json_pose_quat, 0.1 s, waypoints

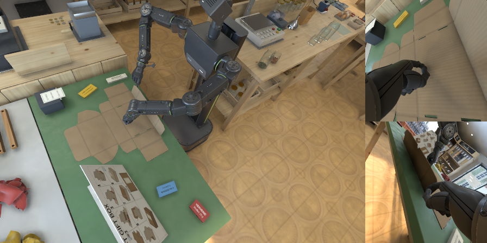R 417 -219 22, 27 8 -96, 73 63 26, 0, tips 28 66 79, 24 93 102, 4 34 53, -8 32 49, -18 31 46. L 597 50 29, -15 31 -94, -41 85 34, 0, tips 28 -65 80, 24 -92 102, 4 -34 54, -8 -31 49, -19 -32 46. Base. Camera 842 604 1036, -43 -34 -84, -79 59 16
{"right": {"position": [0.417, -0.219, 0.022], "rotation": [0.108, 0.417, 0.897, 0.096], "gripper": 0.000, "thumb": [0.028, 0.066, 0.079], "index": [0.024, 0.093, 0.102], "middle": [0.004, 0.034, 0.053], "ring": [-0.008, 0.032, 0.049], "little": [-0.018, 0.031, 0.046]}, "left": {"position": [0.597, 0.050, 0.029], "rotation": [0.038, 0.220, -0.960, -0.170], "gripper": 0.000, "thumb": [0.028, -0.065, 0.080], "index": [0.024, -0.092, 0.102], "middle": [0.004, -0.034, 0.054], "ring": [-0.008, -0.031, 0.049], "little": [-0.019, -0.032, 0.046]}, "base": [0.000, 0.000, 0.000]}

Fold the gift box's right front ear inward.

{"right": {"position": [0.466, -0.211, 0.039], "rotation": [0.057, 0.389, 0.916, 0.074], "index": [0.024, 0.094, 0.101]}, "left": {"position": [0.594, 0.053, 0.016], "rotation": [0.043, 0.220, -0.955, -0.193], "index": [0.025, -0.090, 0.103], "middle": [0.005, -0.033, 0.054], "little": [-0.018, -0.031, 0.047]}}
